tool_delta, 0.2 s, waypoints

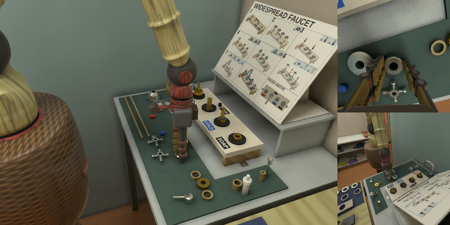R 35 573 648, 1 100 0, 8 -1 -100, 39. Camera 599, 0 55 84, 100 1 0

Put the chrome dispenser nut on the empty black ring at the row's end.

R518499464501499487494
